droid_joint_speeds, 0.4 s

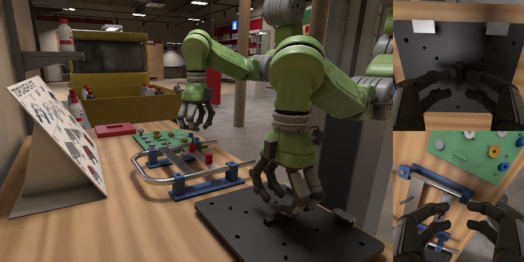R joints -9 -24 83 51 128 139 -71, 473 -134 89, 1 2 -100, -90 -44 -2, 28, tips 18 -22 131, 18 22 131, -18 22 131, -18 -22 131. L joints 7 -9 51 68 57 -144 -40, 491 249 41, 0 0 -100, 0 100 0, 24, tips 18 20 131, 18 -20 131, -18 -20 131, -18 20 131. Torso joints 761. Base. Camera 818 536 302, -44 -85 -28, -89 46 0

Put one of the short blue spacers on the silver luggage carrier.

[0.49, -0.63, 0.03, 0.46, 0.16, -0.25, -0.37, 0.77, 0.000, 0.000, 0.000, 0.000, 0.000, 0.000, 0.000, 0.000, 0.000, 0.000, 0.000, 0.000, 0.00, 0.01, -0.01, -0.01, 0.00, 0.00, 0.00, 0.81, 0.000, 0.000, 0.000, 0.000, 0.000, 0.000, 0.000, 0.000, 0.000, 0.000, 0.000, 0.000, 0.000, 0.000, 0.000, 0.000]
